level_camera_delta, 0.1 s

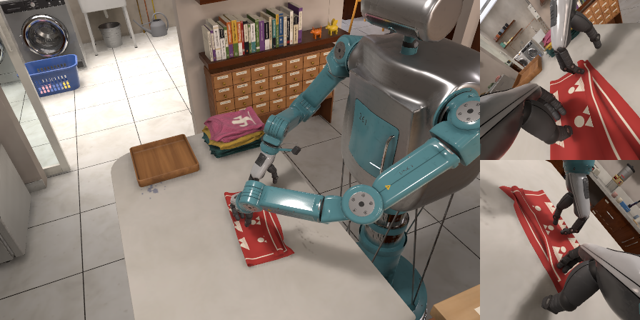R 30 873 971, 17 98 11, -81 20 -54, 62, tips 15 9 125, 21 85 126, 4 85 125. L -50 884 831, 0 100 0, 50 1 -87, 23, tips 15 -28 124, 21 -66 125, 4 -66 125. Base. Camera 899, -4 61 79, 100 7 0

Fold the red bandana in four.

R500500500500500500501t500500500i500500500m500500500 L501503500500500500501t501499500i500500500m500499500
